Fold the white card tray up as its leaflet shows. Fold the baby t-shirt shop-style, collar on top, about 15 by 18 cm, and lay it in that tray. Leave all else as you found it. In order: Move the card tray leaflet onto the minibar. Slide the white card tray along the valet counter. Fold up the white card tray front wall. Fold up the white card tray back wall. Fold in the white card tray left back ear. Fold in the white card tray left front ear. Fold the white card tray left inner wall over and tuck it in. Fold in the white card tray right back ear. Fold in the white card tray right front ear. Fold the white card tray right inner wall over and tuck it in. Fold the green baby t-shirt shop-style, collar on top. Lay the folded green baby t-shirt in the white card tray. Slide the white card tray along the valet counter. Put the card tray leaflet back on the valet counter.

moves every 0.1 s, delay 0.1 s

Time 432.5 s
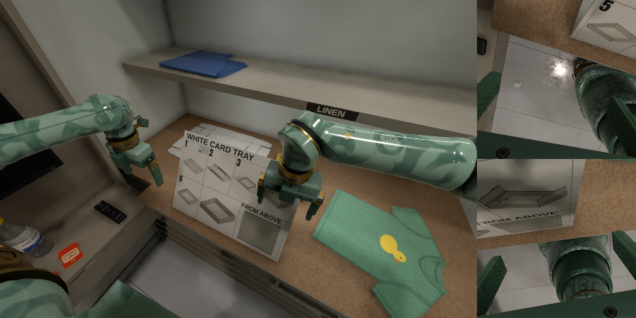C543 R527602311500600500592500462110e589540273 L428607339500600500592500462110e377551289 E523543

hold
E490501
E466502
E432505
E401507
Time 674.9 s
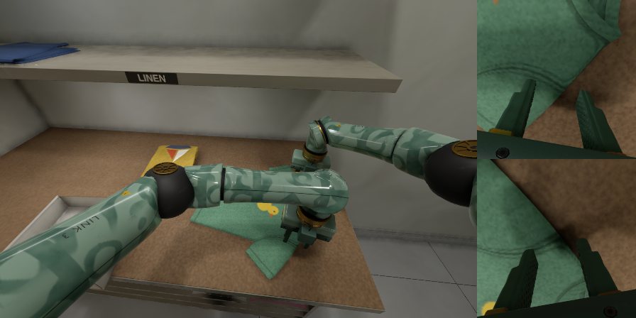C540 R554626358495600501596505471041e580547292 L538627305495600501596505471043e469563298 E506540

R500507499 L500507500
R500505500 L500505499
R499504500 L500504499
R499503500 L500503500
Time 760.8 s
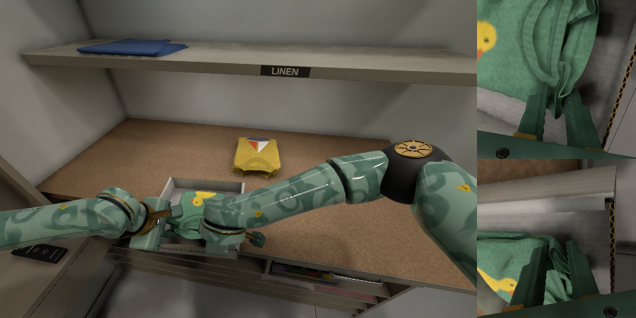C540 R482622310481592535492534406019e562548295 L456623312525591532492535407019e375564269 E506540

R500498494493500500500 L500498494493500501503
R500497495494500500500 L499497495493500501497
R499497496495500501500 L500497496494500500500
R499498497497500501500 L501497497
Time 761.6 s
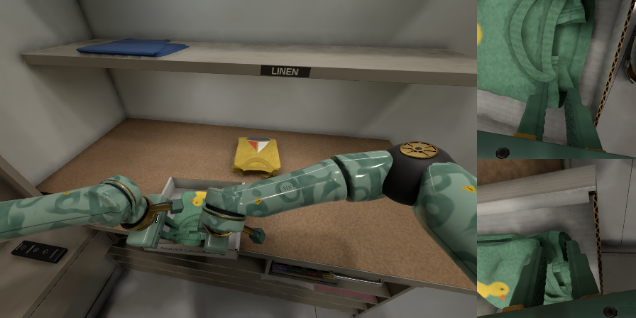C540 R482621308480595526492524403022e563548295 L455622310524595522491524403019e376563270 E506540

hold
L500499500500500500500
hold
L501500500
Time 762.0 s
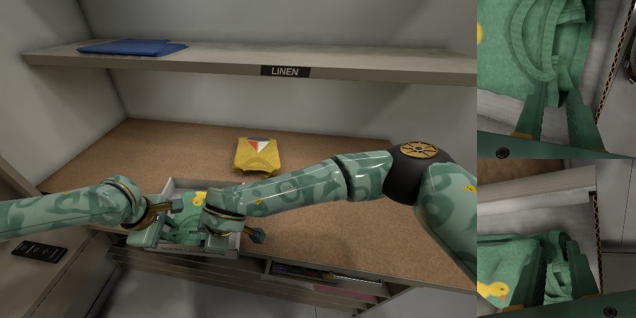C540 R482621308480595526492524403022e563548295 L455622310524595522492524403022e376563270 E506540

hold
R500497500498500500500 L500497499499500500500
R500494500497500500500 L500493499497500501500
R501490501496500500500 L500490501496500501500
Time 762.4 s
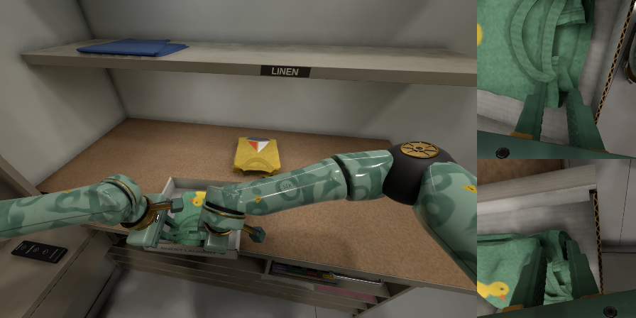C540 R482620308480595523492522403022e563548295 L456621310523595520492522403022e377562271 E506540

R501487502495500501503 L501487502495500500503
R500484504494500501500 L501484504493500500500
R500482505493500501506 L501482505493500501505
R501481506493500501500 L500481506494500501500
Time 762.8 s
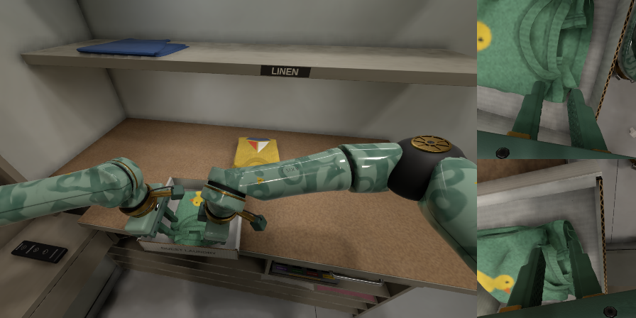C540 R482614309479597515492514401028e565545295 L456615312523597511492514401028e378559275 E506540

R501482506494500500500 L501482505494500500500
R500484505495500500500 L501484504495500500500
R500486504496500500500 L500486504496500500500
R501489503497500500500 L500489503497500500500
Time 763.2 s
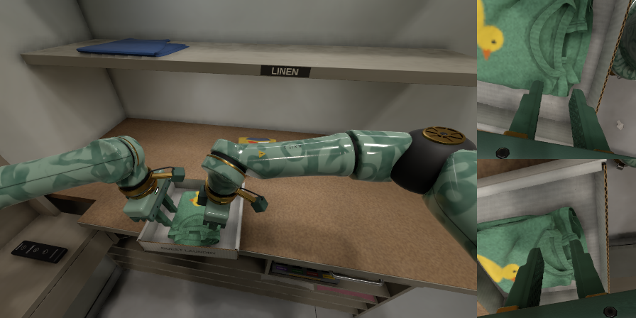C540 R483607312479598507492506401028e565542295 L456608314522597504492506401028e380556278 E506540

R500493502498500501503 L501492502498500500503
R500496500 L501496500499500500500
hold
hold
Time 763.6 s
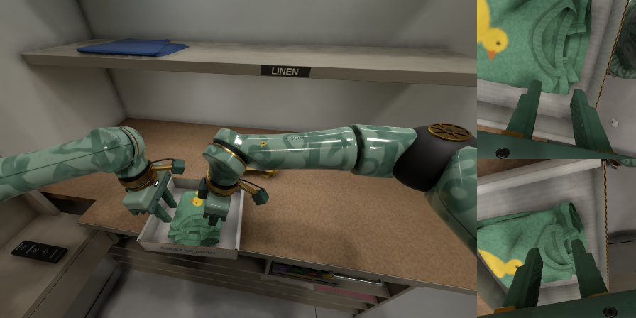C540 R483605312478597505492504400031e566541295 L456606315522597502492504400031e381555279 E506540

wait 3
R500502500 L500501500
R499504500501500500500 L500504500501500500500
R498508500503500500500 L500509501502500500500
R498511499504500500500 L500512501503500499500
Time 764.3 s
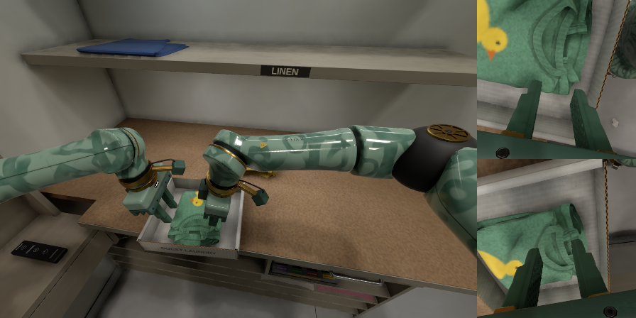C540 R482606313478597507492505400031e565542295 L456607315522597503492505400031e380556279 E506540

R498513499504500501500 L500514501504500498500
R498514500504500501500 L500515501505500498500
R498513501504500501500 L500514501504500499500e497504495
R498513500504500500503 L500514501504501499500
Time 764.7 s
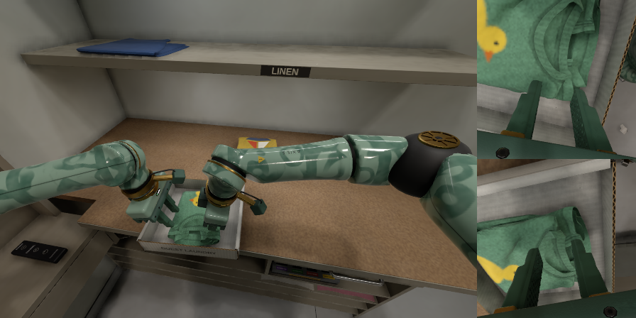C540 R481612313477597512492511401031e565546295 L456614315525597509492511401031e379559276 E506540

R498513499504500500500 L500514501504500499500
R498512499504499501500 L500513500504500499500
R499509500503500501500 L500509500503500499500
R500506500502500500500 L500506500502500499500
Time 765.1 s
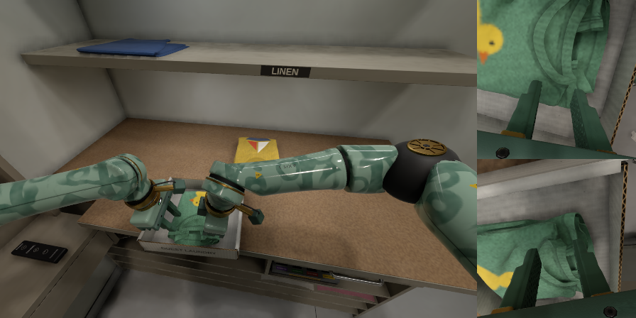C540 R481618313476596517492516402034e564548295 L456620316526596514492516402031e378561274 E506540

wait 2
R500499500
L500500500
R500500500
R500503501 L500502500
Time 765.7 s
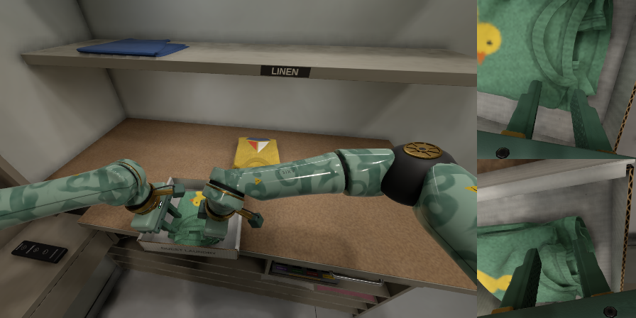C540 R480619313477595519492517402034e564549295 L456621316527595515492517402031e378562274 E506540

R500506502 L501505501
R500507501 L501506501
R500506500 L500506500
R501506499 L500506500
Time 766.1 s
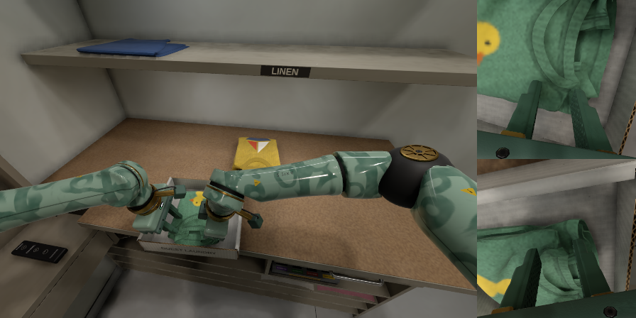C540 R480621313477595519492517402034e563551294 L456623316527595515492517402031e379563274 E506540

R501505499 L500505500
R501504500 L500504500
R500503500 L500503499
L500502499
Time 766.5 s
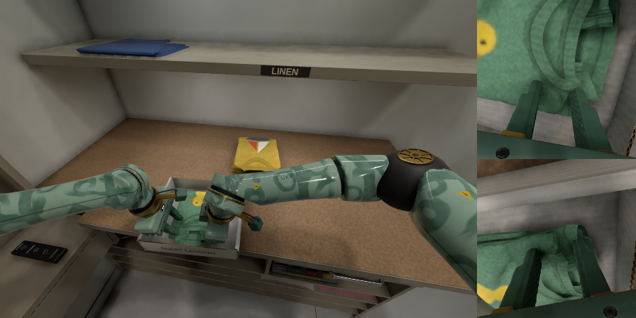C540 R481623313477595519492517402034e563552294 L456625317527595515492517402031e379564274 E506540

R500501499500500500495 L500500499500500500495
R500500499 L500500499
R500500498500500500496 L500500498500500500490
R500499497
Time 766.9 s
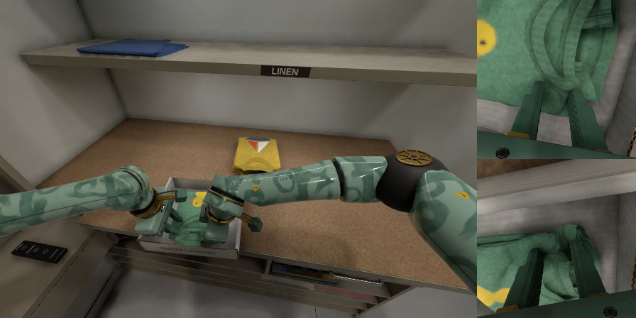C540 R480624313477595519492517402025e563552294 L456626316527595515492517402021e379564274 E506540

R500499497500500500495 L499499498500500500497
R500500497 L499499497
R500500497500500500495 L500500497500500500496
R500500497
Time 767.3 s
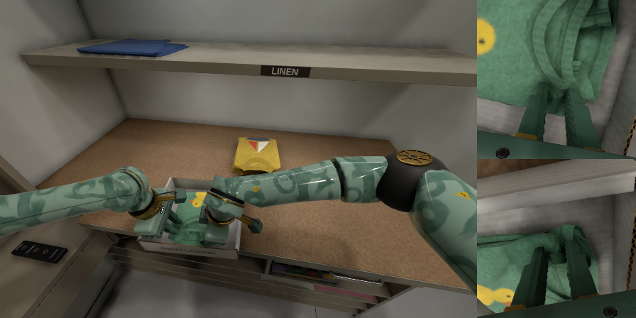C540 R480624312477595518492517402015e563552294 L456626315527595515492517402014e378564273 E506540

R500499498501500500496 L500500498500500500496
R500499497 L500499497
R500500497500500500497 L500499497500500500497
R500500497 L500500498
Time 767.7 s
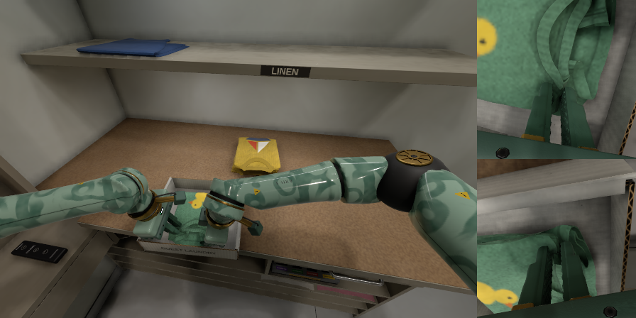C540 R480624311477595519492518402006e563552294 L456626314527595515492517402006e378564273 E506540

R500500498500500500495 L500500498500500500495
R500499498 L500500498
R500499498 L500500498
R500500498
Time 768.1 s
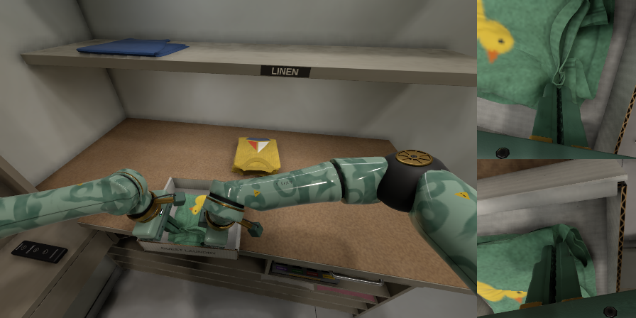C540 R480624310477595519492518402002e563552294 L456626314527595515492517402002e378564272 E506540

R500500499
hold
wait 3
R500498499501500500500 L500497499501500500500
R500496499502500500500 L500495498502500500500
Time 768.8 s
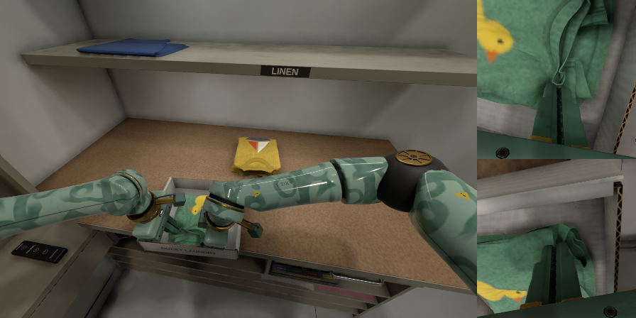C540 R480624310477595520492518402002e563552294 L456626314527595515492518402002e378564272 E506540

R500495499502500500500 L500494497503500500500
R500495499502500500500 L500494497503500500500
R500495499503500500500 L499494498503500500500
R500495499503500500500 L500494498503500500500
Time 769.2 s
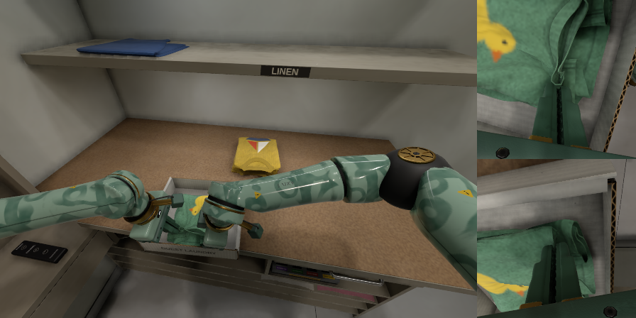C540 R480622310477594523492522403002e563550294 L456623313527594519492522403002e376563271 E506540

R500496499502500500500 L500495498
R500497499501500500510 L500496498501500500510
R500498498499500500500 L500498498499500500500
R500499496497500500505 L500499497497500500506
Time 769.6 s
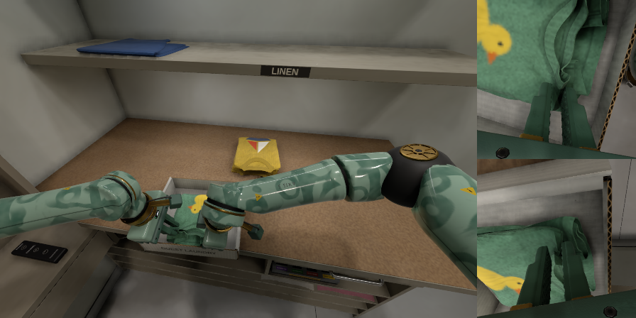C540 R480621309477594524492523403012e564549295 L456622312527594520492523403012e376562270 E506540

R500501496494500500500 L500501496494500500500
R500501495492500500500 L500501495492500501500
R500502495491500501500 L500502494491500501500
R500502494491500501500 L500502494491500501500
